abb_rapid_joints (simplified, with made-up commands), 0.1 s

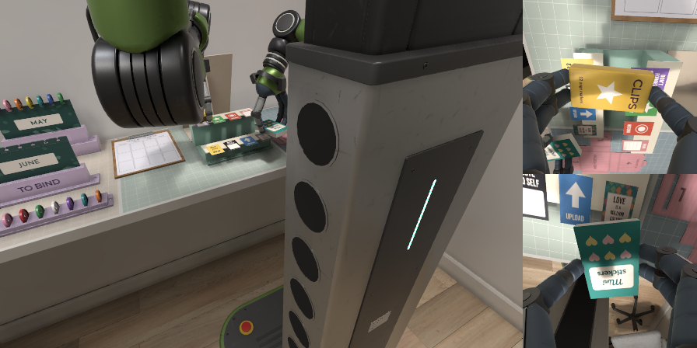R joints -21 -18 114 40 -92 98, 307 -57 905, 0 0 -100, 27 -96 0, 55, tips 0 -35 145, 12 37 147, -12 37 147. L joints -22 -15 119 -14 -66 -159, 412 113 943, 0 0 -100, 100 -5 0, 79, tips 0 49 145, 12 -47 146, -12 -47 146. Torso joints 754. Base. Camera -313 280 1199, 75 -36 -55, -45 -89 -3
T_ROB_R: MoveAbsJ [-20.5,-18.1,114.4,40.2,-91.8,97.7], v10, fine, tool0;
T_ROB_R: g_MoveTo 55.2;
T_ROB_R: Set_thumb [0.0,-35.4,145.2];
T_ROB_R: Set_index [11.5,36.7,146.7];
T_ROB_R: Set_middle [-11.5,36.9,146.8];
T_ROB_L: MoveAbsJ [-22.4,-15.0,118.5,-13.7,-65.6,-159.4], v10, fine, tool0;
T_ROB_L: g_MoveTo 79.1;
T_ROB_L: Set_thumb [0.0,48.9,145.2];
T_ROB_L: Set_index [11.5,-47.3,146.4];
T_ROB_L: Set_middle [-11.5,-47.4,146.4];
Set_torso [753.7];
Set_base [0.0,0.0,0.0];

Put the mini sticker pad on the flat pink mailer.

T_ROB_R: MoveAbsJ [-20.8,-18.0,114.4,40.1,-91.7,97.9], v300, fine, tool0;
T_ROB_R: g_MoveTo 40.7;
T_ROB_R: Set_thumb [0.0,-25.0,143.9];
T_ROB_R: Set_index [11.5,26.8,145.6];
T_ROB_R: Set_middle [-11.5,27.9,145.8];
T_ROB_L: MoveAbsJ [-22.2,-15.1,118.6,-13.5,-65.6,-159.6], v300, fine, tool0;
T_ROB_L: g_MoveTo 64.5;
T_ROB_L: Set_thumb [0.0,37.1,144.4];
T_ROB_L: Set_index [11.5,-36.9,146.3];
T_ROB_L: Set_middle [-11.5,-37.0,146.3];
Set_base [0.8,-51.3,0.3];
